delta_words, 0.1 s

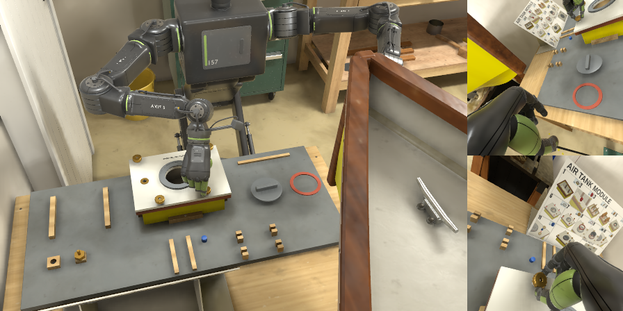R -74 960 842, 1 100 0, -7 1 -100, 9, tips 14 30 124, 15 62 125, 6 45 63, -10 42 56, -22 41 52. L 368 904 999, 0 100 -1, 54 1 84, 22, tips 15 -21 124, 15 -73 125, 7 -43 74, -10 -40 66, -21 -39 60. Base. Camera 1095, 1 70 71, 100 -1 0

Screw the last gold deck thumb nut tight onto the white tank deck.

R right 1 down 1 cw 28 tipleft 1 close 9t504513497i502487496m500500500r500500500l501499500 L right 0 close 1t500501500i500500500m500500500r500500499l500500500 B500500500
